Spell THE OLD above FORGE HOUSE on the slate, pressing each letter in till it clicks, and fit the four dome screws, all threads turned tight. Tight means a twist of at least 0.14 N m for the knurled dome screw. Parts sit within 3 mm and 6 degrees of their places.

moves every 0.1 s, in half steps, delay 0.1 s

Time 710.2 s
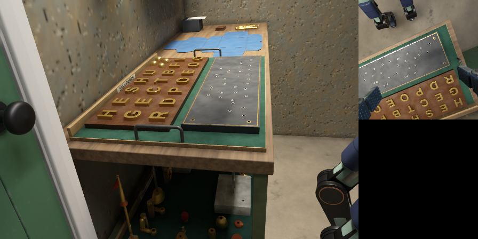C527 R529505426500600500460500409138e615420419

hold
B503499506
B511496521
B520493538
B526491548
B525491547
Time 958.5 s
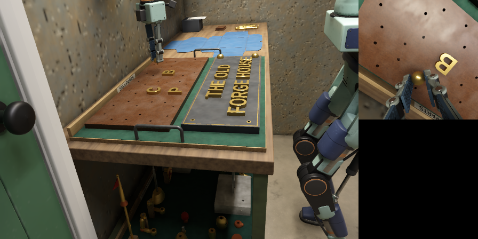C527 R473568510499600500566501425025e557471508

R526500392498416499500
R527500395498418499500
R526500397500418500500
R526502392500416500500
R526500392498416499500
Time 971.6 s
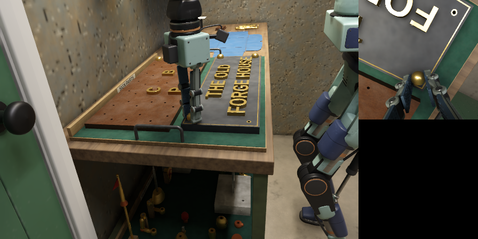C527 R499576407499600500538500407025e571472447

R503498503502610501500
R502498501502608501500
R502498501502612501500
R502498501500610500500
R502498501500612500500
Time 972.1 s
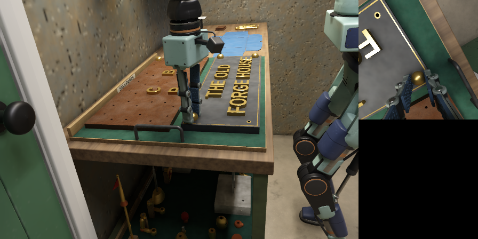C527 R500576407499600500439500420025e574474442

R502498501501612503500
R500498500499610502500
R500498500499610502500e513514477
R500498500499612502500
R500498500501610503500
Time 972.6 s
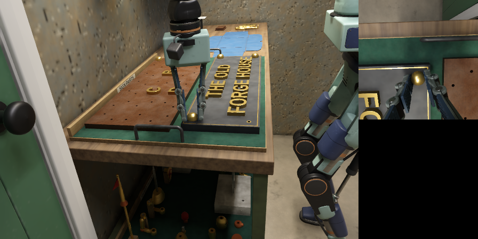C527 R500576407499600500401499513025e577477437

R498498499501610503500
R498498499499604502500
R497498501501580503500
R497496501501548503500
R497496501501524503500
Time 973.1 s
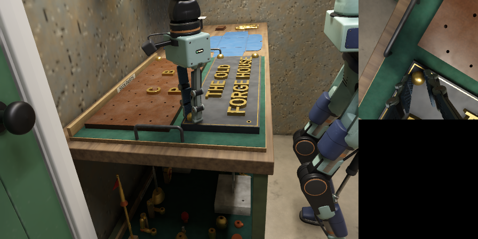C527 R500576407500600500448500585025e579480434

R497496501501508503500
hold
hold
R497496501501500503510
R497496501501500503509
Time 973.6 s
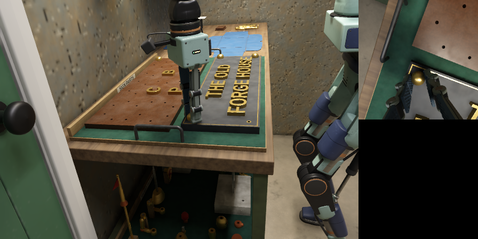C527 R500576407500600500462500593025e580480433

hold
hold
R500502500500490500500
R503504499500476500500
R502504501501450498500e499500502
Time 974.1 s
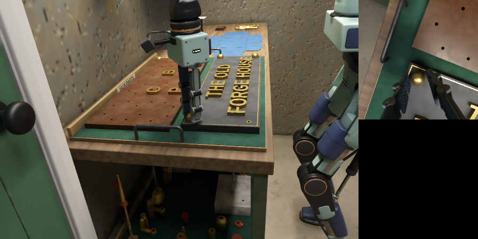C527 R500575407499600501460499592034e580479433

R500502500501416498500
R500500500500398500500
R500498500500390500500
R502500501501390498500
R498500499501388498500
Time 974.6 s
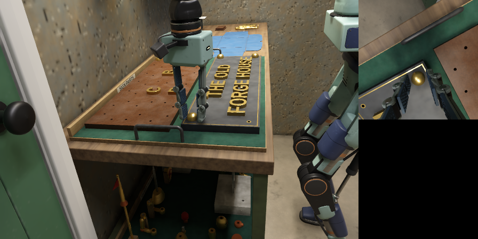C527 R500576407499600501408498538034e579477436

R500500500501390498500
R500500500500392500500
R500500500500390500500
R500500500501392498500
R502500501501388498500e492496512
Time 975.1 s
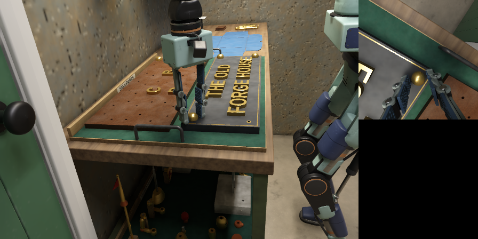C527 R500576407498600501420499440034e575474441

R500500500501390498500
R500500500501388498500
R499500502500392500500
R500500500500390500500
R501498498501388498500
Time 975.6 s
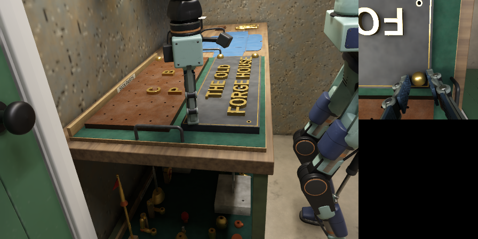C527 R500576407499600501501501400034e572473445

R500500500501388498500
R500500500500392500500
R500498500500388500500
R500500500501390498500
R500502500501390498500
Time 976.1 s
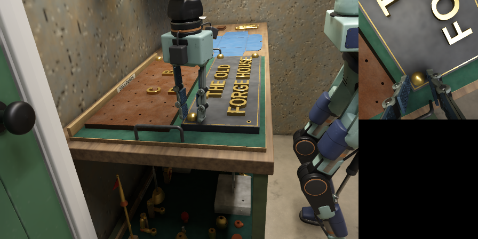C527 R500575407499600501592502460034e569472451

R500502500500390500500
R502500501500390500500
R500498500502390501500
R500500500503392499500
R500500500501390498500
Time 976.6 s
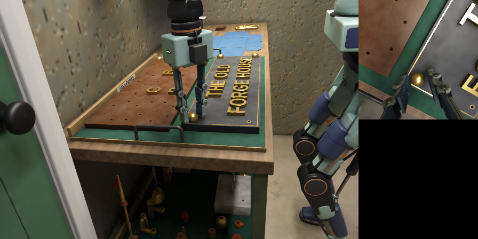C527 R500576407499600501586501550034e565473456

R499500502501388498500e490504516
R499500502500392500500
R501500498500392500500
R500500500501390498500
R500500500501406498500
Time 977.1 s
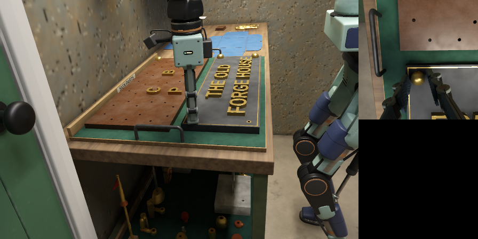C527 R500576407498600501490499600034e562474461

R500500500500436500500
R502500501500474500482
R500500500500508500500
R500500500500548500500
R500500500500584500500
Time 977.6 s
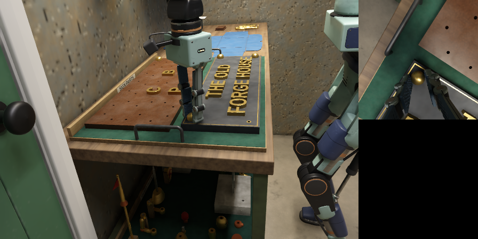C527 R500576407499600501445499584028e561475463

R500500500499606502500
R500500500499610502500
R499500502499612502500
R499500502499610502500
R499500502499610502500
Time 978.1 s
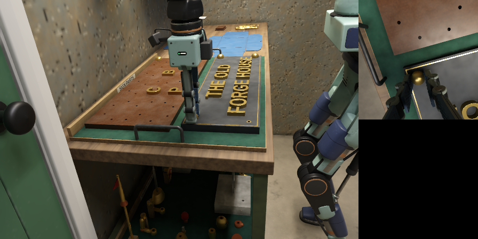C527 R500576407499600501536499593025e563474459

R499500502499612502500
R499500504499610502500
R501500504499610502500
R501500504499612502500e519492477
R501500504501612503500
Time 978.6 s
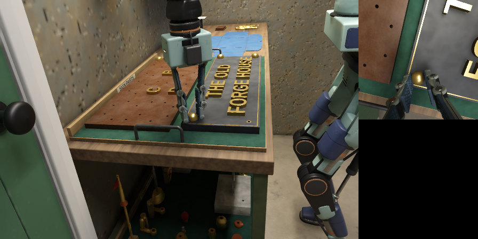C527 R500576407500600501599500517025e566473454

R501500503501612503500
R503500503501610503500
R503500503501608503500
R503500503502610501500
R503502503502612501500
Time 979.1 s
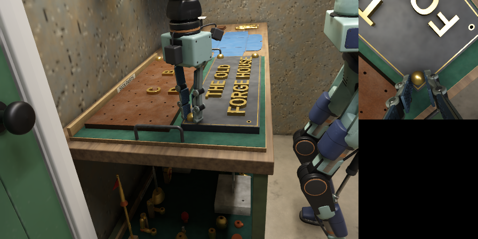C527 R499576407499600500564500423025e570472449

R503502503502608501500
R504502501502610501500
R504502501502610501500
R504502501500610500500
R504502501500610500500
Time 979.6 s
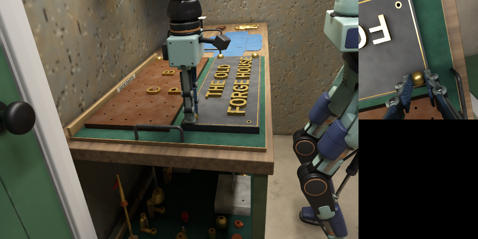C527 R499576407499600500476500403025e573474443

R504502499500608500500
R503502499500610500500
R503502499499612502500
R503502499499612502500e517510476
R501502498499608502500
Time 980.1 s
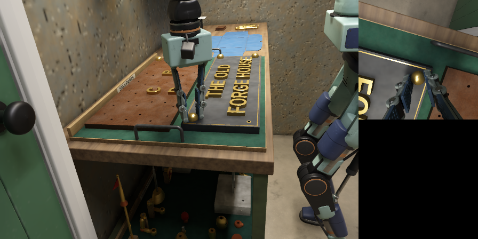C527 R500576407499600501404499472025e576476439

R501500498499612502500
R501500498499610502500
R500500500501610503500
R498500499501594503500
R498500499501564503500
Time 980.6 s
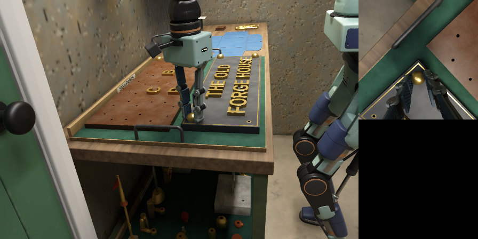C527 R500576407500600500435499576025e579479434

R498500499501536503500
R498500499501516503500
hold
hold
R498500499501498503510
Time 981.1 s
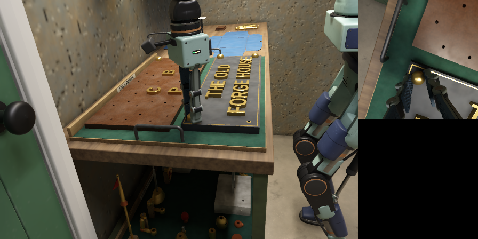C527 R500576407500600500463500593025e580480433

R498500499501498503509
hold
hold
R500502500500498500500
R502502501500484500500
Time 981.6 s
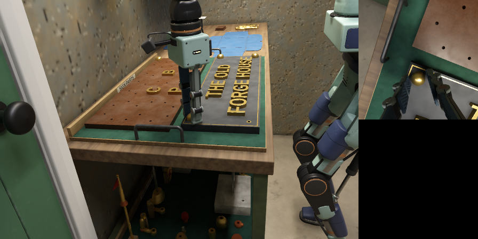C527 R500576407498600501462499593034e580480433

R502500501501464498500
R502500501501434498500
R497500501500404500500
R499500502500390500500e493492508
R500500500503390499500
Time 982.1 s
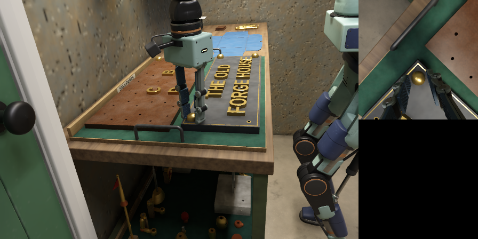C527 R500576407499600500424499564034e579478435

R501500498501390498500
R499500502501390498500
R499500502500390500500
R500500500500392500500
R500500500501388498500
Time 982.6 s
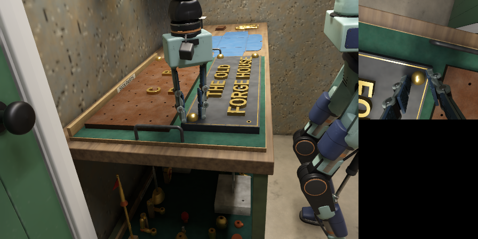C527 R500576407499600501406499467034e577476439

R500500500501390498500
R501500498501390498500
R502500501501390498500
R499500502501390498500
R500500500501388498500
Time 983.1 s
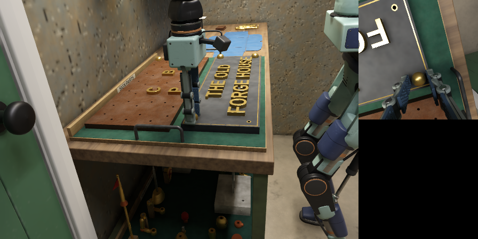C527 R500576407499600501480501402034e573473444

R500500500500392500500
R500500500500390500500e493494514
R500500500501390498500
R500500500501390498500
R500500500501390498500
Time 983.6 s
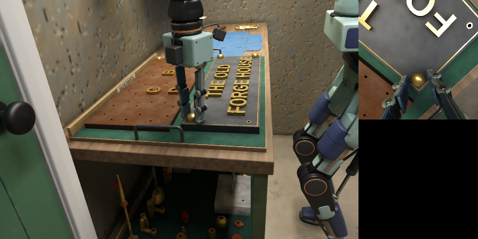C527 R500576407499600501575501434034e570472449

R500498500500388500500
R500500500500388500500
R500500500501388498500
R500500500503388499500
R500500500500388500500
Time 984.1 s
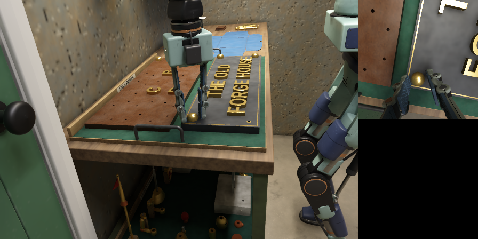C527 R500576407499600501595501531034e566473455

R500500500500392500500
R499500502500390500500
R501500498501390498500
R500500500501390498500
R500500500500390500500
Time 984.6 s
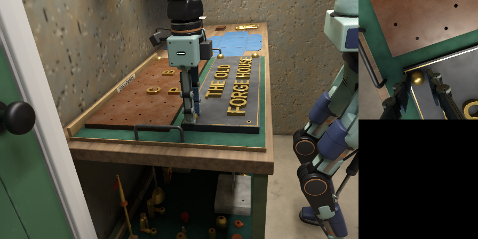C527 R500576407499600501521500598034e563474460

R500500500500396500500
R500500500500420500500e494504504
R500500500500450500482
R500500500500492500500
R500500500500528500500
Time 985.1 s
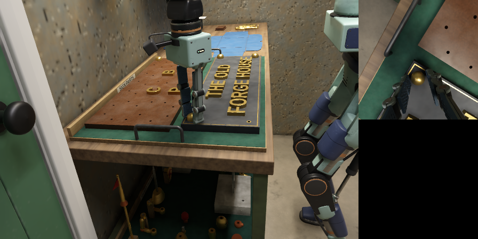C527 R500576407499600500447499584034e561475463

R500500500500564500500
R500500500500592500500
R500500500500606500500
R499500502499608502500
R499500502499606502500
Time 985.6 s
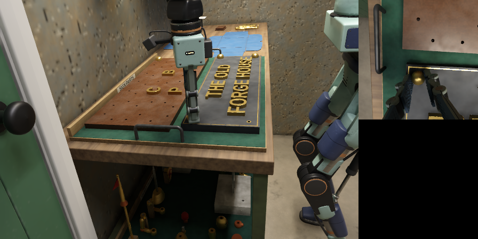C527 R500576407499600501504499600025e563474460

R499500502499608502500
R499500502499608502500
R499500502499606502500
R501500503499608502500
R501500504499608502500
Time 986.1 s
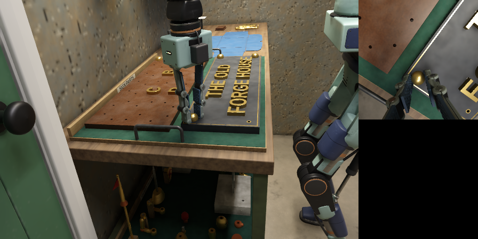C527 R500576407499600501586500551025e566473455

R501500504499606502500
R501500504501606503500
R503500503501608503500
R503500503501606503500
R503500503501606503500
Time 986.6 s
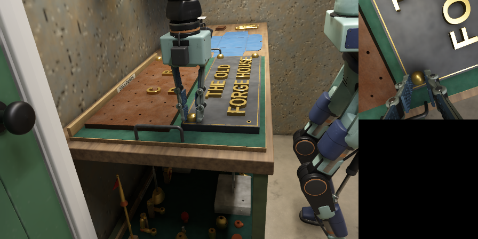C527 R500576407499600500589501455025e569473451

R503500503502608501500
R503500503502606501500
R503502503502606501500e518504473
R504502501502606501500
R504502501502606501500
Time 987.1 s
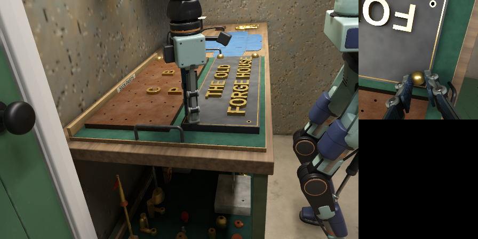C527 R499576407499600500509500400025e572473445

R504502501500606500500
R504502501500606500500
R504502501500606500500
R504502499500606500500
R503502499499608502500
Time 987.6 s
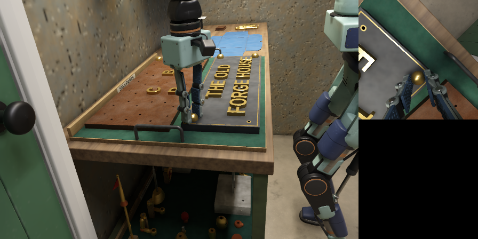C527 R500576407499600500422499438025e575475441

R503502499499606502500
R503502499499608502500
R503502499499608502500
R501502498499608502500
R501502498501604503500e516514478
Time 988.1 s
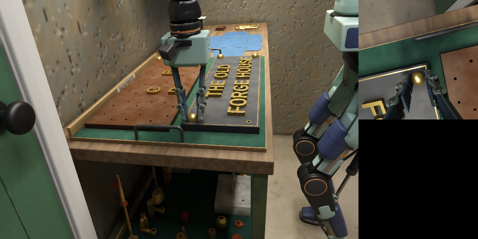C527 R500576407499600500405499532025e578477437

R501502503502582501500
R500502500499552502500
R498502499500528500500
hold
hold
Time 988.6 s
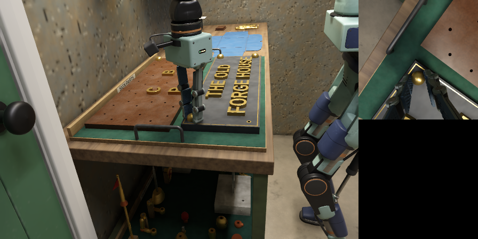C527 R500576407499600501441499581025e580479433

R500500500500502500510
R500500500500502500506
hold
hold
R499498502500498500500
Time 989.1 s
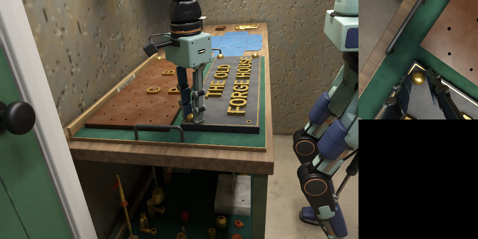C527 R500576407499600501442499582031e580479433

R499484502500486500500
R499468508500472500500
R495464532500464500500
R490472558500460500503
R484484581498458499500
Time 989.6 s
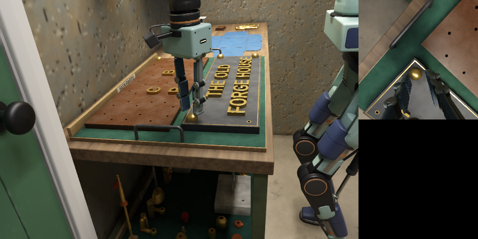C527 R500571410499600501429498570031e580475435

R480494597498460499500
R478500603501460498500
R478502603501458498500
R479502605500458500500
R479500607500458500500e479484548
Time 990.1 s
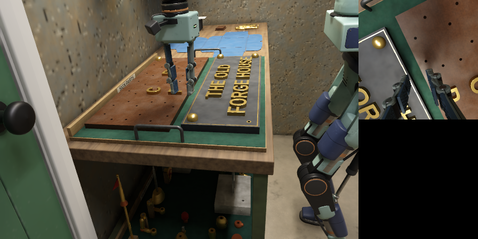C527 R495569432499600500409499541034e575466447

R479500605500458500503
R479502605500458500500
R480502603500460500500
R477500605502458501500
R478500603502458501500
